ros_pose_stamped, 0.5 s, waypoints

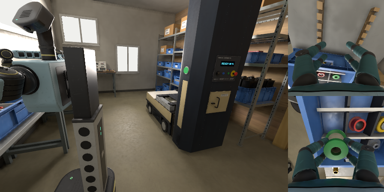R 442 -219 991, 0 0 -100, 98 21 0, 33, tips 19 -24 130, 19 25 130, -19 25 131, -19 -26 130. L 477 382 990, 0 0 -100, 92 39 0, 47, tips 19 32 131, 19 -32 131, -19 -31 131, -19 32 130. Base. Camera -350 679 1220, -11 -95 -30, -99 11 3
right_pose: {position: {x: 0.4418, y: -0.2189, z: 0.9910}, orientation: {x: -0.627, y: -0.779, z: 0.001, w: 0.000}}
right_gripper: {position: 0.0330}
right_thumb: {thumb_x: 0.0193, thumb_y: -0.0242, thumb_z: 0.1297}
right_index: {index_x: 0.0186, index_y: 0.0250, index_z: 0.1302}
right_middle: {middle_x: -0.0186, middle_y: 0.0253, middle_z: 0.1306}
right_ring: {ring_x: -0.0186, ring_y: -0.0258, ring_z: 0.1303}
left_pose: {position: {x: 0.4768, y: 0.3819, z: 0.9899}, orientation: {x: -0.552, y: -0.834, z: 0.001, w: 0.001}}
left_gripper: {position: 0.0474}
left_thumb: {thumb_x: 0.0191, thumb_y: 0.0320, thumb_z: 0.1311}
left_index: {index_x: 0.0186, index_y: -0.0315, index_z: 0.1308}
left_middle: {middle_x: -0.0186, middle_y: -0.0314, middle_z: 0.1306}
left_ring: {ring_x: -0.0186, ring_y: 0.0318, ring_z: 0.1305}
base: {forward: 0.0000, left: 0.0000, turn_left: 0.000}

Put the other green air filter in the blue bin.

right_pose: {position: {x: 0.4220, y: -0.1872, z: 0.9498}, orientation: {x: -0.627, y: -0.779, z: 0.001, w: 0.000}}
right_gripper: {position: 0.0182}
right_thumb: {thumb_x: 0.0181, thumb_y: -0.0060, thumb_z: 0.1233}
right_index: {index_x: 0.0186, index_y: -0.0043, index_z: 0.1178}
right_middle: {middle_x: -0.0186, middle_y: -0.0050, middle_z: 0.1181}
right_ring: {ring_x: -0.0186, ring_y: 0.0039, ring_z: 0.1180}
left_pose: {position: {x: 0.4762, y: 0.3820, z: 0.9904}, orientation: {x: -0.552, y: -0.834, z: 0.001, w: 0.001}}
base: {forward: 0.0002, left: -0.0001, turn_left: 0.000}
